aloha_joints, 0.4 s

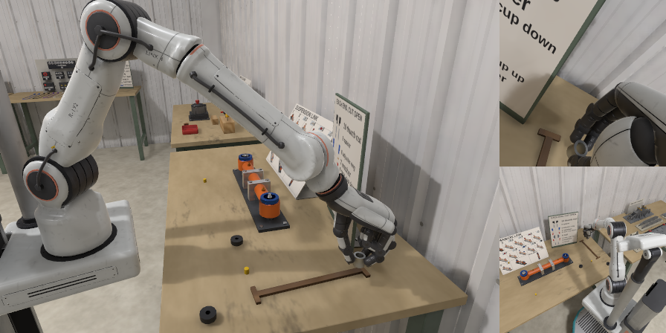R joints 34 28 101 23 18 -41, 649 -332 84, 0 -1 -100, 93 -36 1, 16, tips 21 48 176, 34 85 178, 8 85 178, -15 61 80, -31 59 73. Torso joints 529. Base. Camera 201 -772 549, 36 85 -38, 92 -40 -3
[0.585, 0.492, 1.759, 0.397, 0.319, -0.716, 0.12, 0.021, 0.048, 0.176, 0.034, 0.085, 0.178, 0.008, 0.085, 0.178, -0.015, 0.061, 0.080, -0.031, 0.059, 0.073, 0.529, 0.000, 0.000, 0.000]

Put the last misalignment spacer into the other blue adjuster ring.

[0.502, 0.209, 2.109, 0.338, 0.235, -0.557, 0.01, 0.022, 0.058, 0.174, 0.033, 0.079, 0.176, 0.008, 0.080, 0.176, -0.015, 0.061, 0.079, -0.030, 0.058, 0.073, 0.529, 0.000, 0.000, 0.000]
